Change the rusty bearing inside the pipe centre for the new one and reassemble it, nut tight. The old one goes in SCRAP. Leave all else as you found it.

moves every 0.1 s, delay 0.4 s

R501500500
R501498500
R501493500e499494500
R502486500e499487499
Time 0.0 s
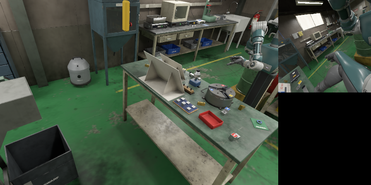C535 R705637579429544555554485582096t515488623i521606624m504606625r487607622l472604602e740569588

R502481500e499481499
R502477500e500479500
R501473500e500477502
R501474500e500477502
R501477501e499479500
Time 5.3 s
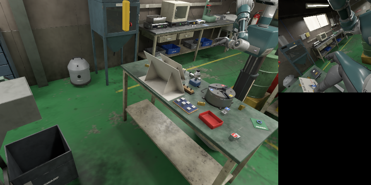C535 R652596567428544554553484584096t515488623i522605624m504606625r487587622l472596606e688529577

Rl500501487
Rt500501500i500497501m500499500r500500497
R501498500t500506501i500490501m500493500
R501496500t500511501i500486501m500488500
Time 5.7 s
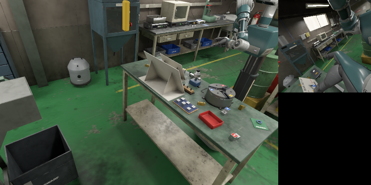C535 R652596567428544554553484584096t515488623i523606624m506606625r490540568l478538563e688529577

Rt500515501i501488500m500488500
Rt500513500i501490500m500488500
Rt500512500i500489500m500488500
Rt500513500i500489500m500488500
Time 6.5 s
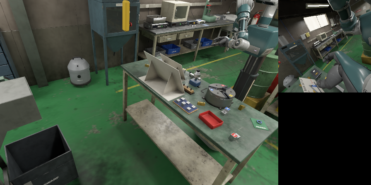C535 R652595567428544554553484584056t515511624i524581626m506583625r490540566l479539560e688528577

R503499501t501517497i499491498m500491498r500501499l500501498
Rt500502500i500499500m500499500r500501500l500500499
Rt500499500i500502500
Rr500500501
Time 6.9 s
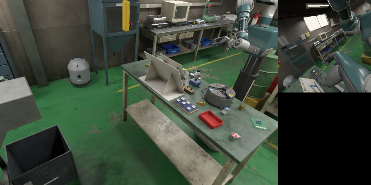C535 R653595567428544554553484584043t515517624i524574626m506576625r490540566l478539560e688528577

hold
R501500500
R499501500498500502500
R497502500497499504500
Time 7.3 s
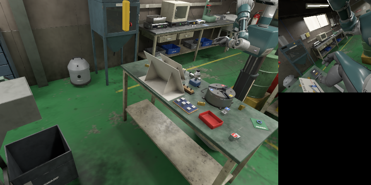C535 R653595567428544554553484584040t515520624i524574625m506575625r490540566l478539559e688528577

R494504501495498506500
R492505501494498508500e492501505
R490506501492498509500e488502508
R488508501490498510500e488503509
R487510501488498512500e487503511
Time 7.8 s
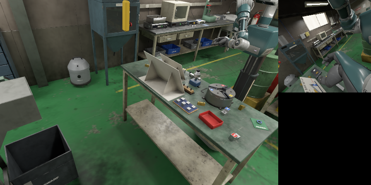C535 R651596567426543552552489584040t515519624i524574625m506575625r490540566l478539559e688528578

R486511500486498514500e485503512
R484512500484498515500e484503513
R483514499481498515500e483504515
R483515498479499515500e482505517
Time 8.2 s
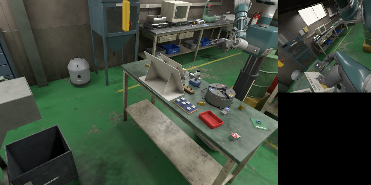C535 R646599567419539544550508586040t515519624i524574625m506575625r490540566l478539559e683529582

R483516497477500515500e481506519
R484518495474500515500e481507520
R484519493471501515500e480508522
R485519492469503514500e480509524
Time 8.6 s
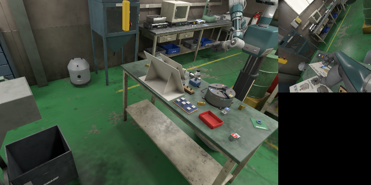C535 R637605566410529532542544579040t515519624i524574625m506575625r490540566l478539559e676530588

R486520491467505512500e480511526
R488520489465505510500e480512528
R490519486462506508500e481513529
R493519484461508506500e481514530
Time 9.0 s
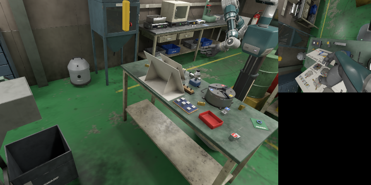C535 R630612563405522524532576557040t515519624i524574625m506575625r490540566l478539559e667533597

R496518483460509503500
R499515481459509500500
R502512480458509497500
R505509479458509494500e487520536
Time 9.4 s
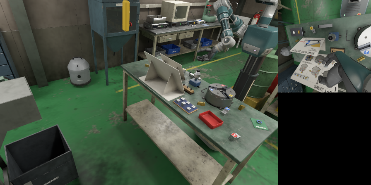C535 R624620558405522520524597507040t515519624i524574625m506575625r490540566l478539559e659539608

R507506479458509491500e490519535
R510501478459508488500e492519535
R511496477460506486500e493521536
R511490477462504485500e495521534
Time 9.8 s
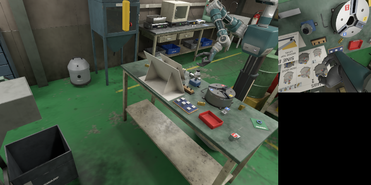C535 R624627549408537516524582447040t515519624i524574625m506575625r490540566l478539559e652546622

R510485479464501484500e498519532
R510482481467498485500e499518530
R511481485471495485500e501516528
R513483489475492485500e502515526
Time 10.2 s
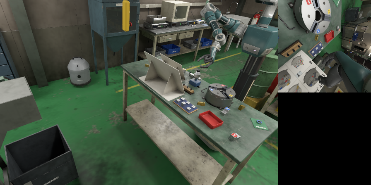C535 R628628539419559497528533410040t515519624i524574625m506575625r490540566l478539559e649554636

R515486495480490485500e503515525
R516491502486489485500e503515524
R518496508491489484500e504515522
R518502513496489485500e505514522
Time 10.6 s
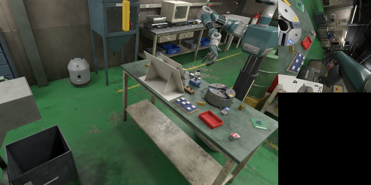C535 R633621531436568464534483407040t515519624i524574625m506575625r490540566l478539559e649560648

R518508518500490485500e506513521
R516512522504491486500e506513519
R514517526508492487500e507511520
R510520529511495488500e507511518
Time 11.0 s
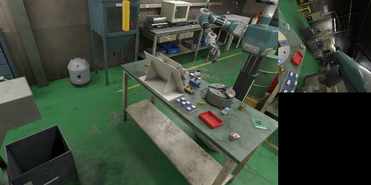C535 R641618532460572443540459418040t515519624i524574625m506575625r490540566l478539559e651566657

R508521530513497489500e507511517
R506522531514498491500e507510515
R504523532515500492500e507510514
R502522532515502493500e508508515
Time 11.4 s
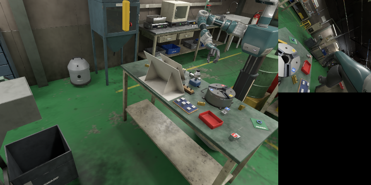C535 R647626545484584448542458419040t515519624i524574625m506575625r490540566l478539559e653570665

R499520531515504494500e507506512
R498518529515504495500e506505510
R498516527514505496500e506506510
R498514525513505497500e506505510
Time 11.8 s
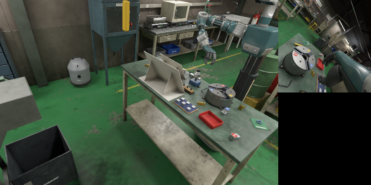C535 R648635557494593464538469413040t515519624i524574625m506575625r490540566l478539559e656574671

R497512522511505498500e505503507
R497510519509505498500e504503505
R498508515507504499500e504504506
R499505511506503499500
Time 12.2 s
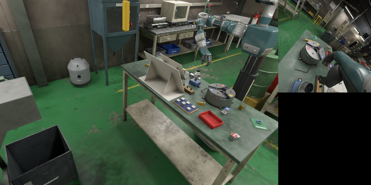C535 R646643572498599487530488405040t515519624i524574625m506575625r490540566l478539559e659576676

R500503507504502499500
R501502503502501500500
R501501501
hold
